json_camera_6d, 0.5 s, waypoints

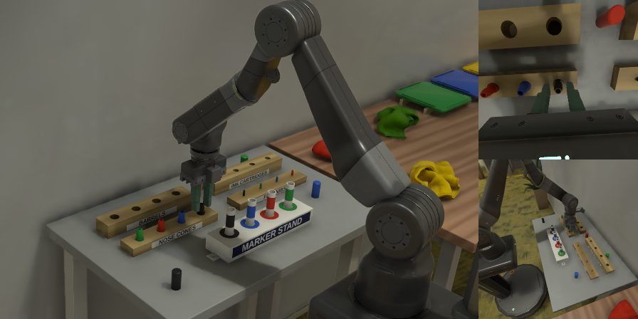R -92 108 1813, -8 89 44, 69 -27 67, 28. Base. Camera 960, 8 -89 -44
{"arm": {"position": [-0.092, 0.108, 1.813], "rotation": [-0.721, -0.357, 0.594, 0.688, -0.272, 0.673], "gripper": 0.028}, "base": [0.000, 0.000, 0.000]}

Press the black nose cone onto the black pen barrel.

{"arm": {"position": [-0.093, 0.117, 1.818], "rotation": [-0.721, -0.358, 0.593, 0.688, -0.271, 0.673], "gripper": 0.028}, "base": [0.000, 0.000, 0.000]}
